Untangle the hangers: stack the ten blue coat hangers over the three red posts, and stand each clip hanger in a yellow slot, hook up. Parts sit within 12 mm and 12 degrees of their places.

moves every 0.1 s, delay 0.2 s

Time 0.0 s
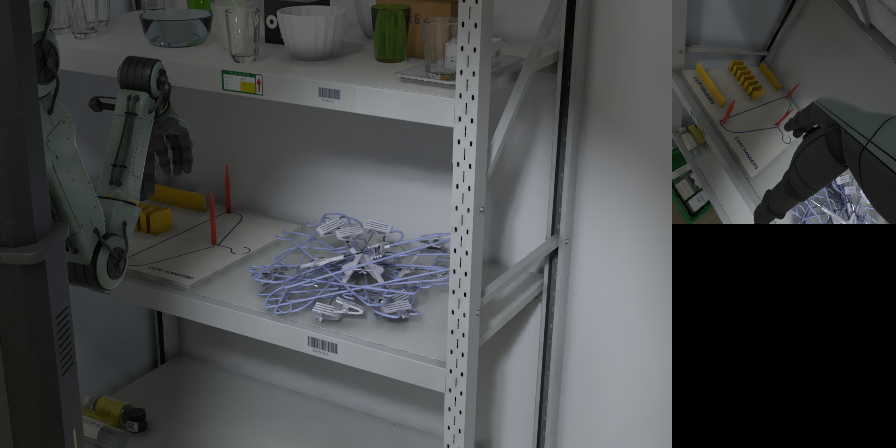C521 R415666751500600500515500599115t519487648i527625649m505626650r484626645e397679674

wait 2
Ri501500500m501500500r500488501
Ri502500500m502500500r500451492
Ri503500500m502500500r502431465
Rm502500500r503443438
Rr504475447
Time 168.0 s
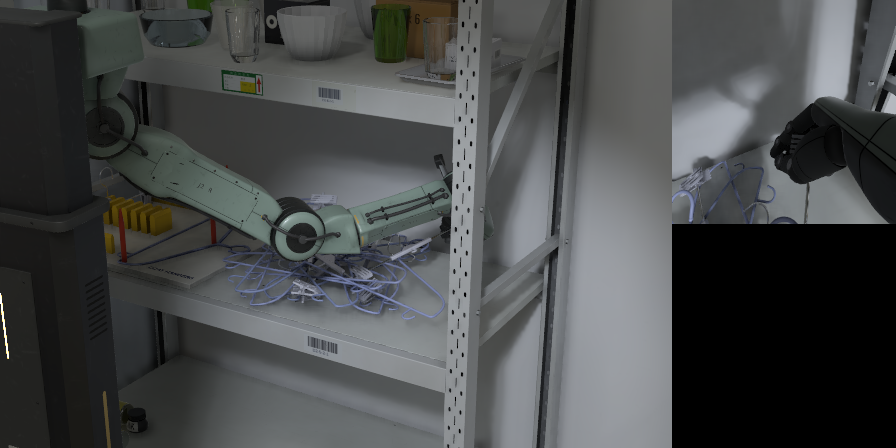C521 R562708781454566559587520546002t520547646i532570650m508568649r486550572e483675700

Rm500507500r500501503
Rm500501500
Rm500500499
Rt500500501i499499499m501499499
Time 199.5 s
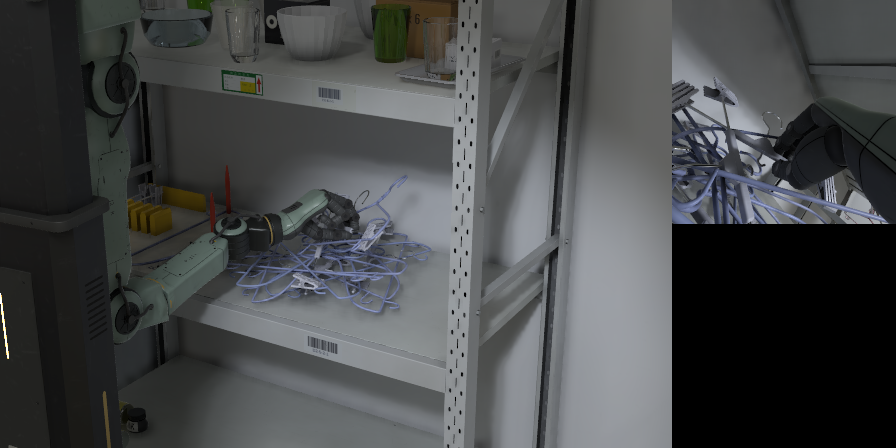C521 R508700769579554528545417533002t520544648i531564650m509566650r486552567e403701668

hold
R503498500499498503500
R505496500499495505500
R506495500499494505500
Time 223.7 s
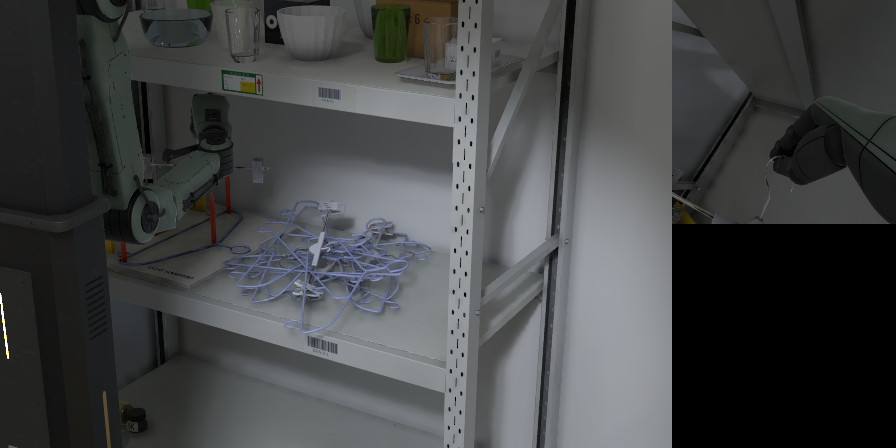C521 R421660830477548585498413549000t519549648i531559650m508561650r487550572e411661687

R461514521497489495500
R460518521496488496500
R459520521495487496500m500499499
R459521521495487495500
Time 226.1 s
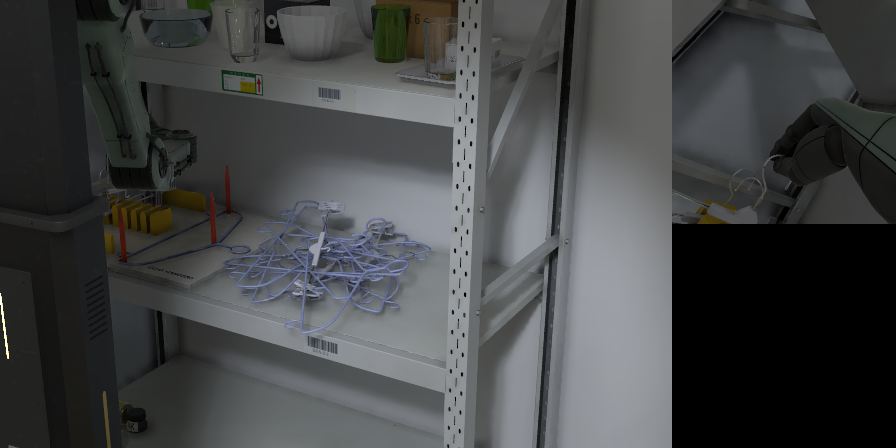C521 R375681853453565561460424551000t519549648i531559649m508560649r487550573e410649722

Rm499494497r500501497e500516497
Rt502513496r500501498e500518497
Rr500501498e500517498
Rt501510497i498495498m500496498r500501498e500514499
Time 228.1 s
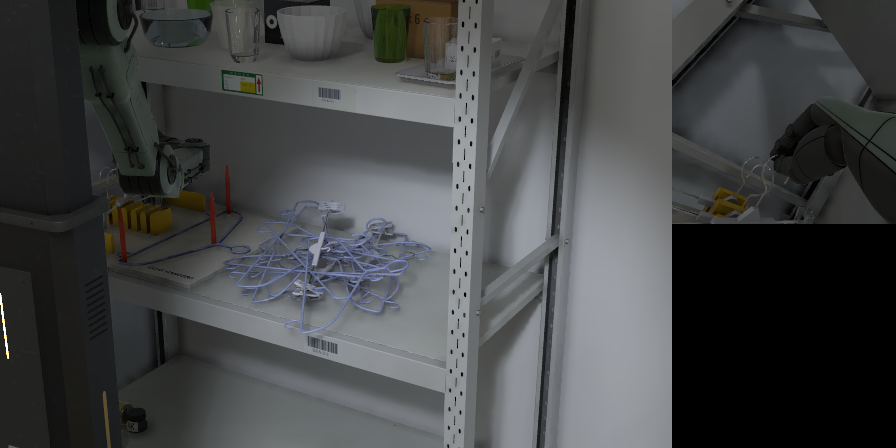C521 R375689853446564554454423545000t519550648i531559650m508560649r486552568e413654729

R500515501t502514495m499493496
R500515499t501508498i498494498m499495498r500501498
R500513499t501502500i499497499m500498500r500500499
Rt502503499m500497499r500499502
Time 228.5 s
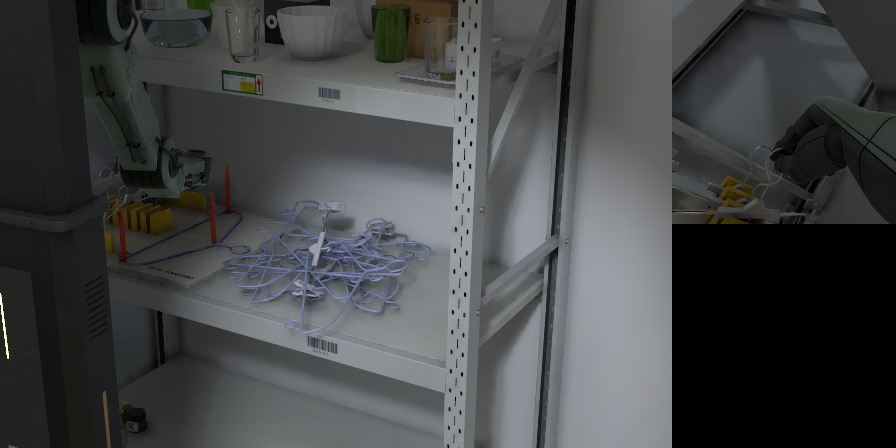C521 R375693853445563555454423544000t519552648i531559650m508560649r486552567e413652732

R498512500r500498505
Rt501505498i499494498m500495498r500498505
Rt501506498i498493498
Rt500506498
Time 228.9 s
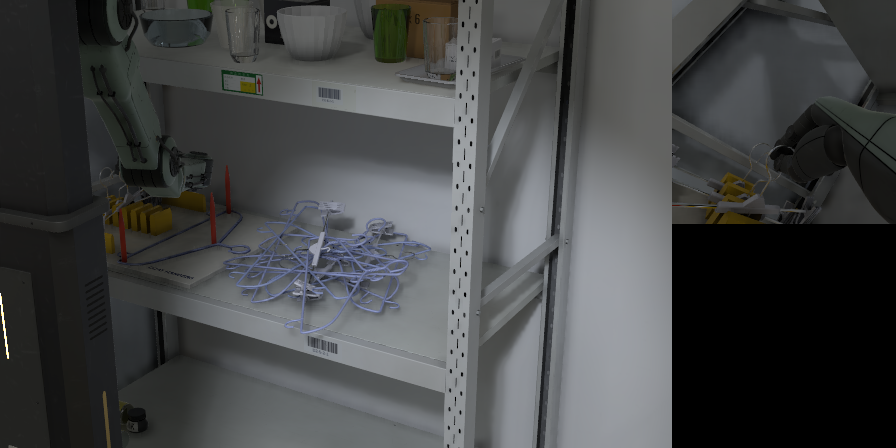C521 R376694853446564555454423545000t520552648i532561651m508560649r486550571e414652732

R496507498t500507498i497492497m500495499r500500499
R496504498t500508497i497491497
R495496498t500509497r500501498
R494487497t500511496m500494498
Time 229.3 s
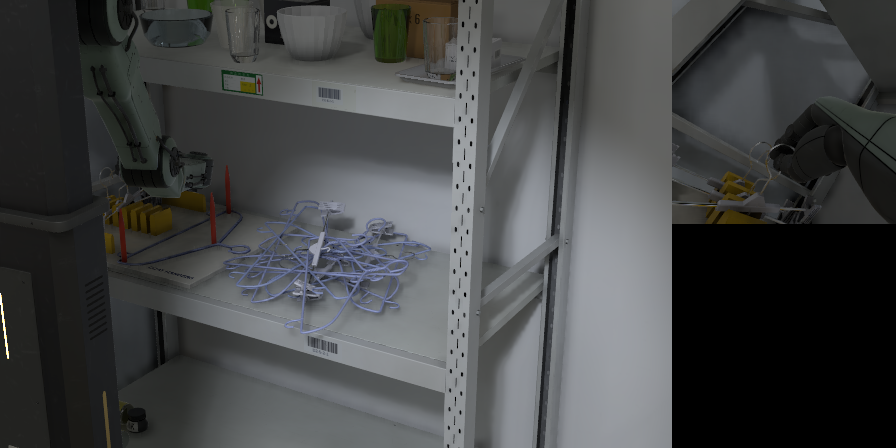C521 R376694853446564555454423545000t521552648i532561651m508559649r486550571e413652732

R495479497499499500500t500513495i497491497m500496498r500501498
R498475498t499499500i499501500m500505501r499500500
R500482499500499500500t501513495i498493497m499496497r500499502
R500491500t501512496i497491497m499495498r500499501
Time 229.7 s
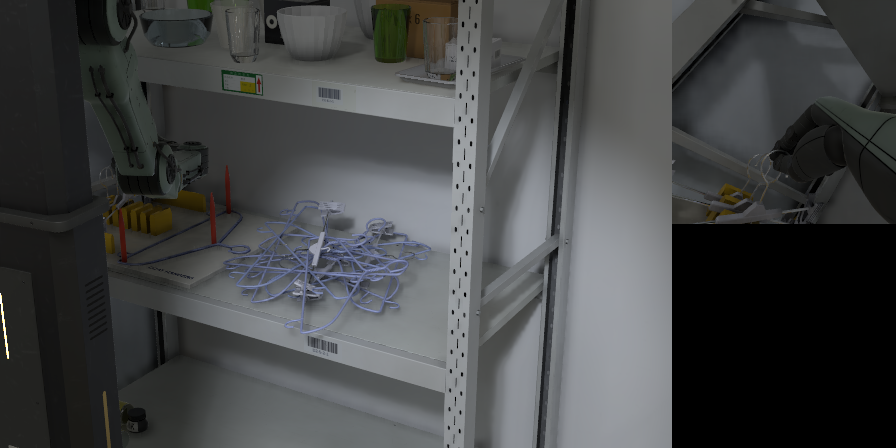C521 R374686852446565553453424546000t520551648i531560650m508558649r486551569e412655728

Rt502513496r500500499
R499499500t501508498i498493498m500497499
Rt501504498i499495498m500499499r500500501
Rt501505498
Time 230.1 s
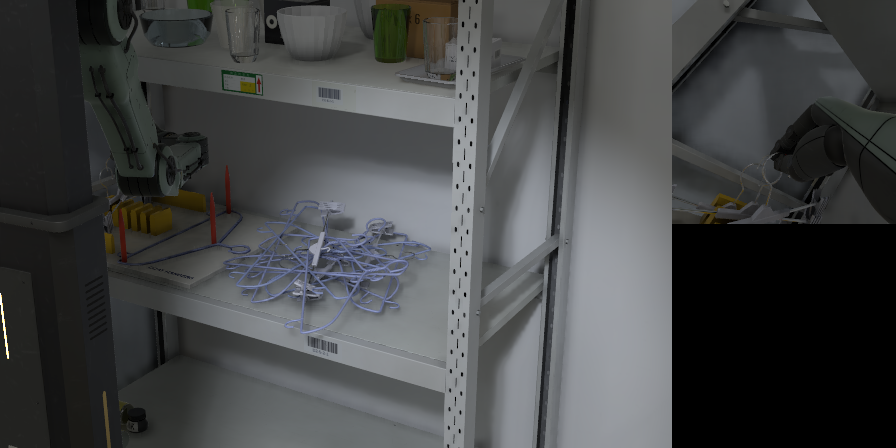C521 R374684852446565553453424545000t519552648i531560650m507557649r486550569e412655728

Rt501506498m500498499r500499503
Rt502508498m500497499
Rt502509498r501500500
Rt502511497i499496499m500497498r500501499
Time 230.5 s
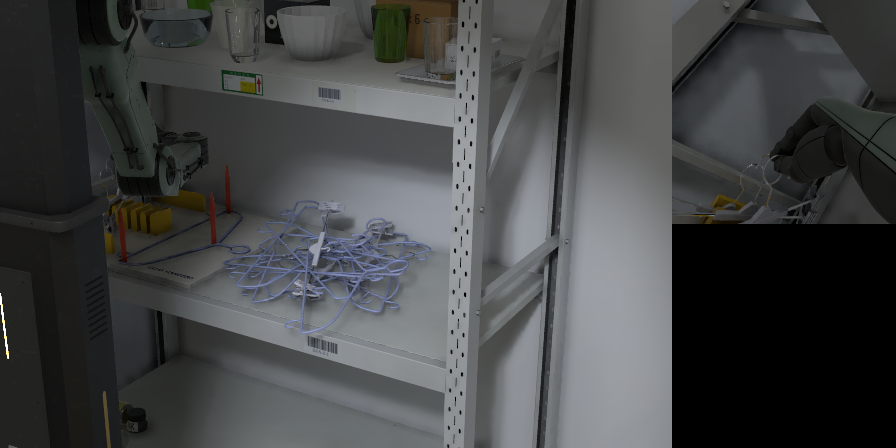C521 R374684852446565553453424545000t518550648i531558649m508557649r486550572e412655728

Rt502511496i498495498m500496497r500501498
Rt502512496i498494498
Rt502513495i497492497r500500498
Rm499494497
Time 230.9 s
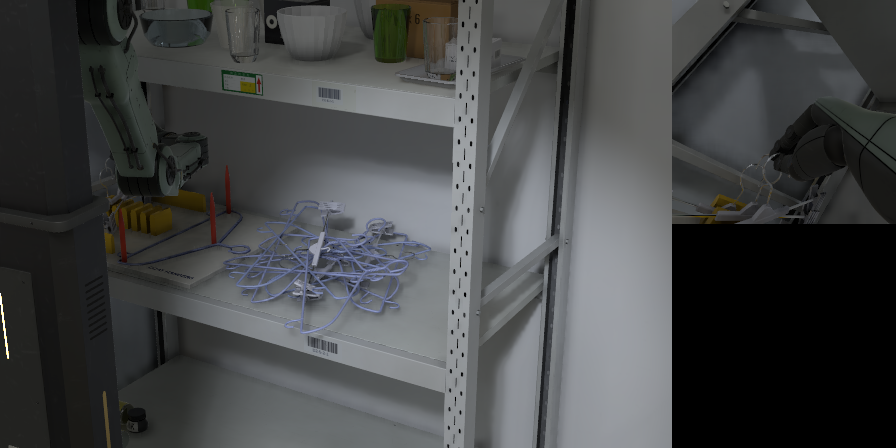C521 R374684852446565553453424545000t519551648i531559650m508558649r486551571e412655728

Rt502514495i497491497r500501498
hold
hold
Rr500500499
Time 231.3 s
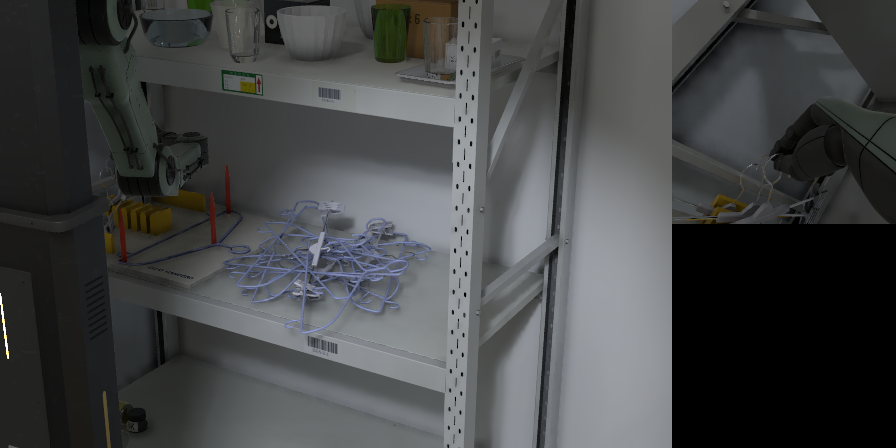C521 R374684852446565553453424545000t519551648i531559650m508557649r486551568e412655728

hold
R500499499500501500500
R501499499500502500500
R501500500500506500500
R500500500500510500500
R500500499500512499500
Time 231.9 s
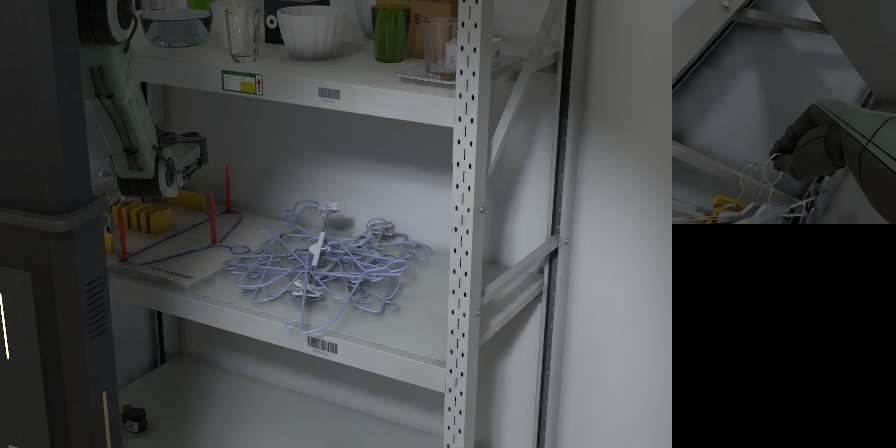C521 R374684852447565554455424547000t519551648i532559650m508557649r486551567e412657726

R500499499500513500500
R501500499500513500500t501513495i497492497
R501500499501512500500t501508497i498495498m499497498r500500501
R501500500501509500500t500506498i498496498m499498499r500499503
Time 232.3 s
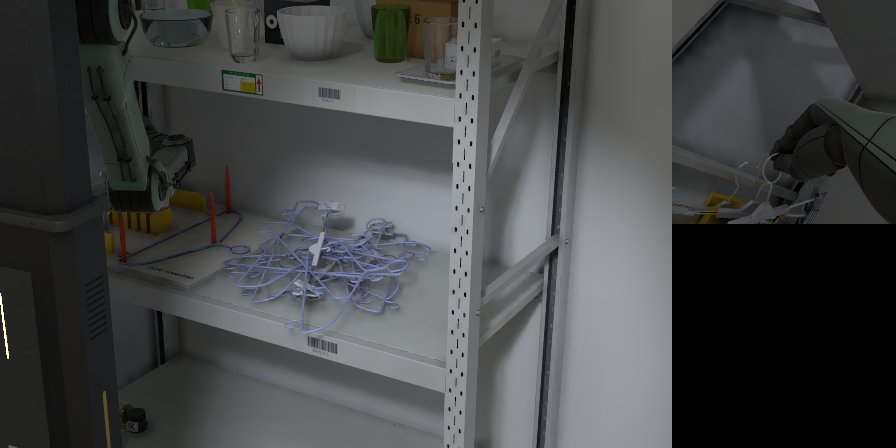C521 R375684853458566563464425555000t520551648i532559650m508557649r486551567e408662717

R500500500500505500500t501507498
Rt502508497i498496498m500497498r500499502
Rt503510497m500496498
Rt503511497i499496499
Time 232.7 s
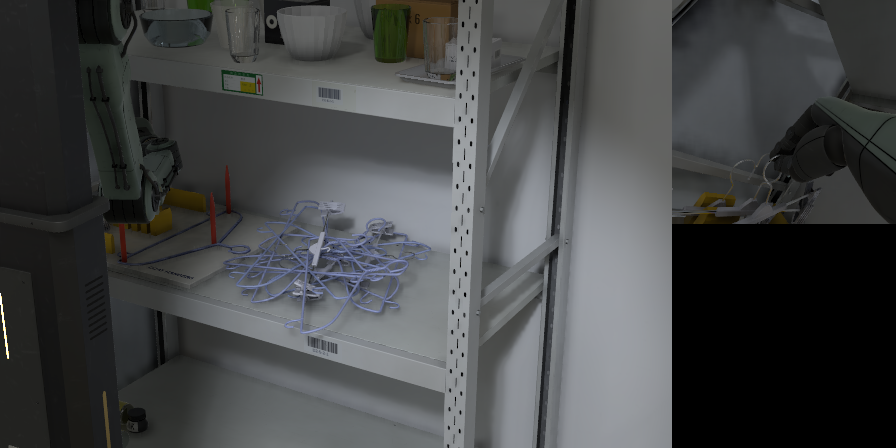C521 R375684853465565567470424558000t518550648i531557649m508558649r486550570e406663713

hold
Rt502507498i499497499m500497498
Rt502505498r500500501
Rm499497498r500500502
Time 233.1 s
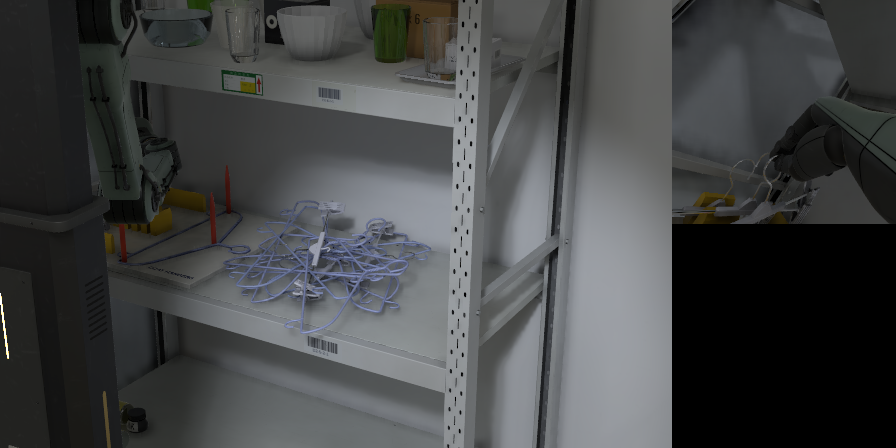C521 R375684853465565567470424558000t518552648i531559650m508558650r486550571e406663713

Rt502506498m499496498
Rt502508498i498495498
Rm499495498r500500499
Rt503510497i498494498m499495497
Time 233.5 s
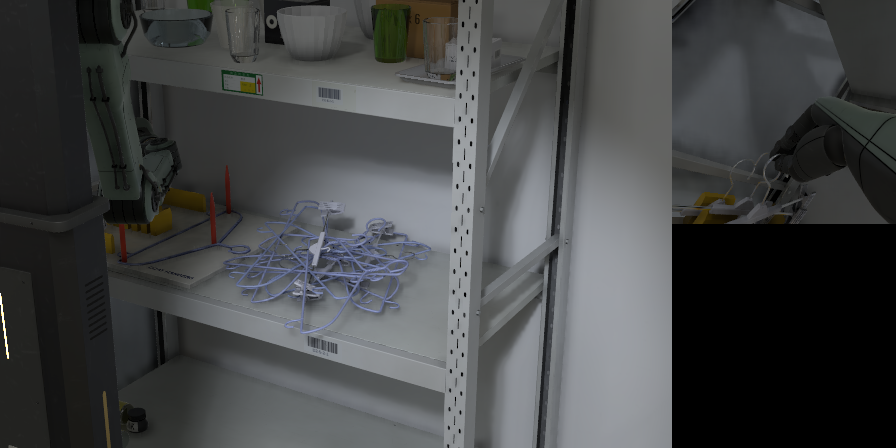C521 R375684853465565567470424558000t518551648i531559650m508558650r486550572e406663713

R500499500500502500500r500500498
R501499500500504500500t503511496i498492497m500494496r500501498
R501500501500507500500t504512496
R500500502500511500500t504513495i498492497m499493496r500501498
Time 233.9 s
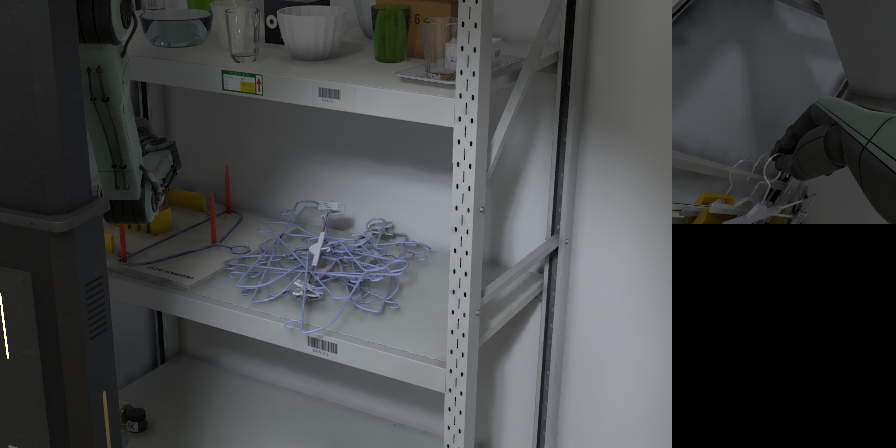C521 R376684853467565568472424559000t517552648i531559650m508558650r486550571e406664713

R500500503500512499500i497492497
R501500503500511499500
R501500502501510500500r500500499
R501501501501508500500
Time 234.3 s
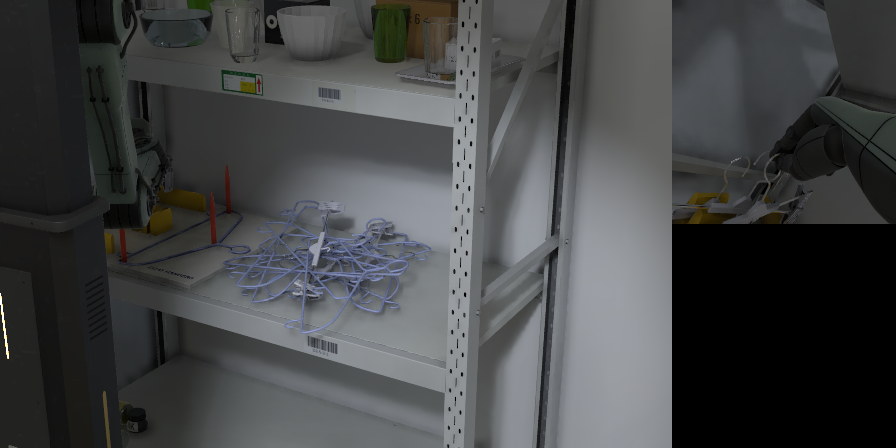C521 R376684854478566572480425563000t517554648i531558650m508558650r486551569e403665710

R501502501500506500500
R500502501500505500500
R500504501500504500500
R500509500
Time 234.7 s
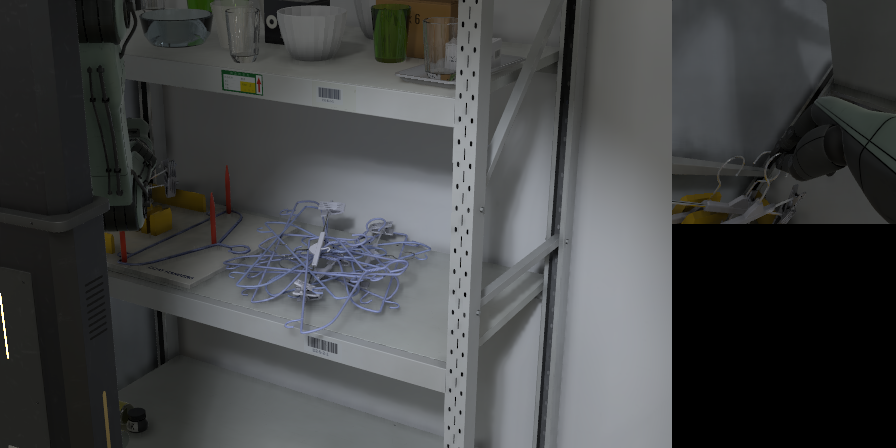C521 R377685855485565574488424564000t518554647i530559650m508558650r486551568e401665709

R500511500
R500510500
R501509500
R501508500
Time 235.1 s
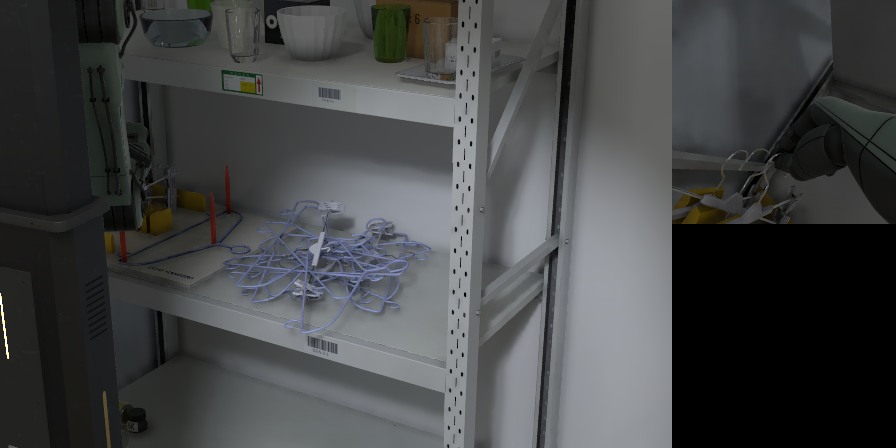C521 R377689855488565575490424565000t519553648i531559650m508558650r486551568e401665709

R500508500
R500507500
R500506500t500497501i500502500m501503500r500500502
R501506500r500498505
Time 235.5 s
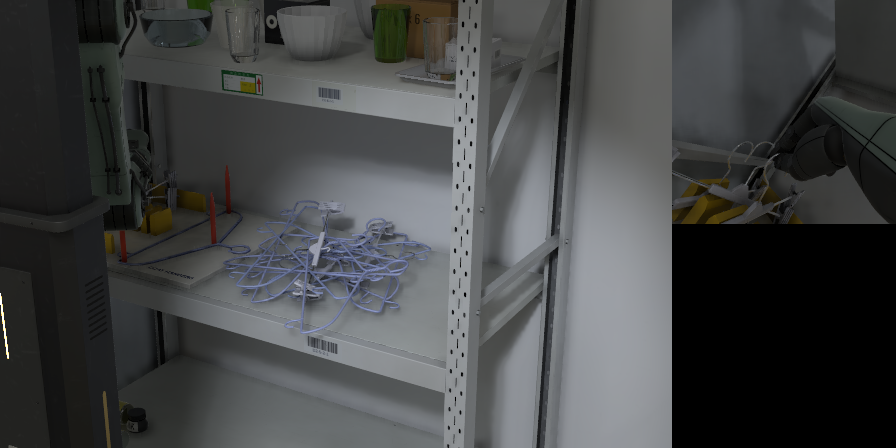C521 R377692855488566574490425565000t519553648i531559650m508559650r486551568e401665709

R500506500m500502499r500498508
R500505501r500498507
R500505501r500499505
R501506500t500499500r500500503
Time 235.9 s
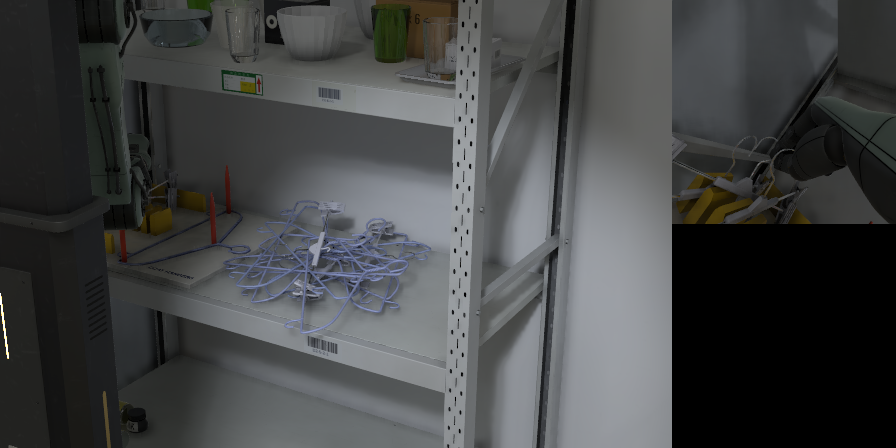C521 R377694855488566574490425565000t519553648i531560650m508561650r486549575e401665710

R500505500i500500499r500500502e500500501
Rt501505498i499494498m500494498r500501497
R500502500t500499500i500501500m500500499r500500496
Rt501502500i499501499m500499499r500500498
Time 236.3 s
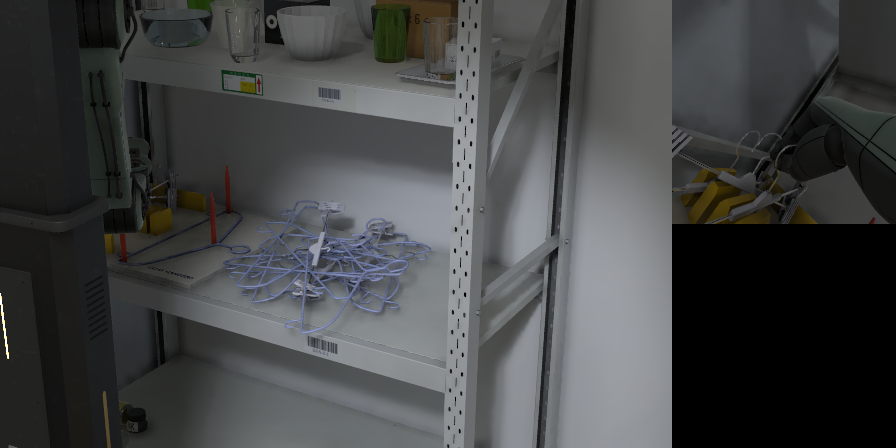C521 R377695856487565575490424564000t519552648i531560650m508561650r486549578e401665710

Rt502514495i498494497m499491496
Rt502511496i498492497m500491497r500501497
Rt501505498i499495498m500494498
R500498500t501505499r500501497
